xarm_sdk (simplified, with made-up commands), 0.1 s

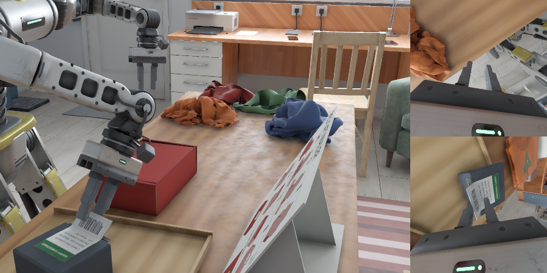R 378 -407 110, -29 -50 -82, -40 -71 58, 25. L 300 333 149, -1 -18 -98, -82 -57 11, 30. Base. Camera 667 -1103 534, -12 93 -35, 99 13 1
right.set_servo_cartesian([378.1, -406.8, 109.7, 144.7, 0.3, -29.2])
right.set_gripper_position(192)
left.set_servo_cartesian([300.5, 332.6, 148.7, 173.7, -8.1, -54.4])
left.set_gripper_position(229)
base.move(0.0, 0.0, 0.0)

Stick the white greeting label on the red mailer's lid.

right.set_servo_cartesian([380.3, -402.2, 106.5, 144.8, 0.2, -29.2])
left.set_servo_cartesian([300.4, 332.5, 148.9, 173.7, -8.1, -54.4])
base.move(0.1, 0.1, 0.0)
